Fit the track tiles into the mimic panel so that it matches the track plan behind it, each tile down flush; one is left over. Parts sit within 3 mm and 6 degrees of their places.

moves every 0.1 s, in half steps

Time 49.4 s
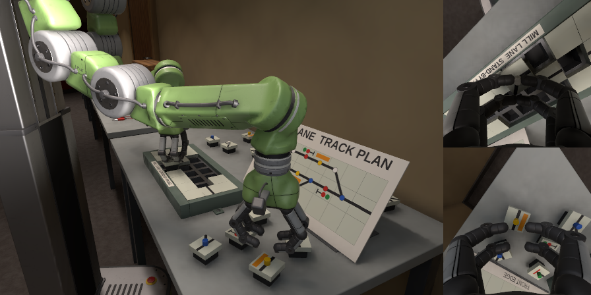C520 R520589365500600500406500535024t518480630i518520630m482520630r482480631e452523401 L464589467500600500522500598007t518512630i518489630m482494629r482506629e410545519

R502530508t500503501i500498501m500498501r500503500 L499524503498498501500
R497526503t500502500i500498500m500498500r500503499 L497520503
R496524501t500504498i500494498m500494498r500506497 L497520503t500496498i500507497m500505497r500495497
R496518501t500504500i500496500m500496500r500504500 L498516501t500498499i500503499m500502499r500498499
R498510501i500496501m500496501r500504501 L499510503t500501500i500499500m500499500r500501500
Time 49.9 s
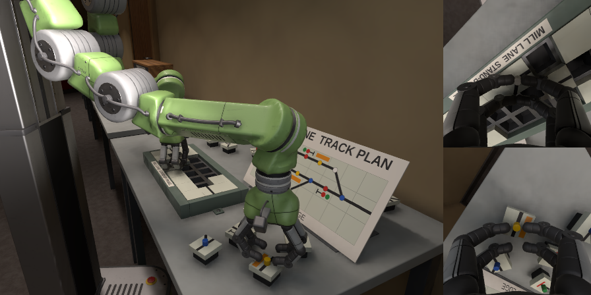C520 R521597366500600500406500535015t518484630i518515629m482515629r482485629e453525401 L464595467500600500521500598007t518512630i518489630m482494629r482506629e409546520

Rt500503501i500496501m500496501r500503501 Lt500502500i500499500
Rt500503500i500495500m500495500r500505500 Lt500502500i500498500m500498500r500502500
R499500503t500503500i500495500m500495500r500505500 L498494501t500503500i500497500m500498500r500503500
Rt500501500i500501500m500495500r500505500 L499486503t500502500m500498500r500502500
Rt500498500i500501500m500495500r500505500 L505472509500504500500t500507500i500493500m500490500r500510500
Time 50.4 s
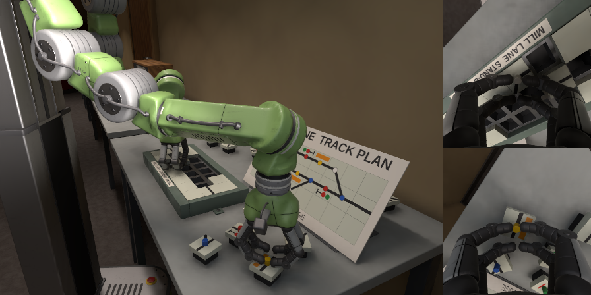C520 R521597366500600500406500535008t518487631i518512631m482509631r482491630e453525401 L464594467500600500521500598014t518515630i518486630m482491629r482509629e409546520

Rm500495500r500505500 L514462519500510500500t500505500m500490501r500510501
Rt500502499i500496498m500498498r500502498 L528460535500520500500m500491501r500509501
R497498503t500505498i500492497m500495496r500505496 L542466554500530500500
R497492503t500507497i500490495m500493494r500507494 L560478576502540499500
R499482503 L573492590502550499500
